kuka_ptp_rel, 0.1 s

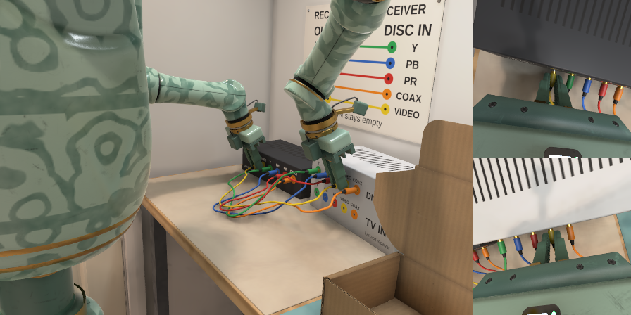R joints 91 9 -131 74 -125 60 -95, 555 -116 104, 37 -14 -92, -34 -94 1, 10. L joints 51 9 -37 40 48 -66 24, 638 200 51, 41 -7 -91, -19 -98 -1, 10. Torso joints 445. Base. Camera -150 -567 384, 65 70 -28, 73 -68 1

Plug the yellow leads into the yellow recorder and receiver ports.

R: PTP_REL {A1 0.09, A2 0.08, A3 -0.03, A4 0.27, A5 -0.15, A6 0.03, A7 0.21}
R: GRIP(0.3)
L: PTP_REL {A1 -0.22, A2 0.16, A3 0.00, A4 0.61, A5 -0.05, A6 -0.29, A7 0.33}
L: GRIP(0.0)
SET_base({forward 0.2, left -0.1, turn_left -0.05})
